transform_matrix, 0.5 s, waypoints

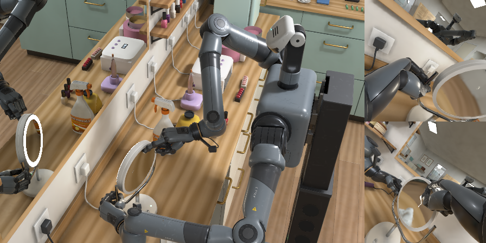R 450 194 271, 51 25 -82, 74 37 57, 0, tips 35 78 94, 30 110 120, 6 40 65, -13 37 59. L 552 348 182, 15 -95 -28, -99 -15 -2, 0, tips 17 -38 123, 24 -52 124, 6 -55 124, -13 -53 120. Camera 37 1379 1423, 21 -75 -62, -95 -30 3
right matrix: -0.451 0.736 0.505 0.450 0.892 0.373 0.253 0.194 -0.002 0.565 -0.825 0.271; gripper: 0.000; thumb: 0.035 0.078 0.094; index: 0.030 0.110 0.120; middle: 0.006 0.040 0.065; ring: -0.013 0.037 0.059
left matrix: 0.025 -0.988 0.154 0.552 -0.279 -0.154 -0.948 0.348 0.960 -0.019 -0.279 0.182; gripper: 0.000; thumb: 0.017 -0.038 0.123; index: 0.024 -0.052 0.124; middle: 0.006 -0.055 0.124; ring: -0.013 -0.053 0.120

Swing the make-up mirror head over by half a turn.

right matrix: -0.451 0.736 0.504 0.431 0.892 0.374 0.253 0.198 -0.003 0.564 -0.826 0.276; middle: 0.006 0.040 0.064; ring: -0.013 0.038 0.059
left matrix: 0.032 -0.988 0.152 0.553 -0.275 -0.155 -0.949 0.350 0.961 -0.012 -0.276 0.182; gripper: 0.004; thumb: 0.017 -0.035 0.123; index: 0.024 -0.055 0.124; middle: 0.006 -0.058 0.124; ring: -0.013 -0.056 0.120
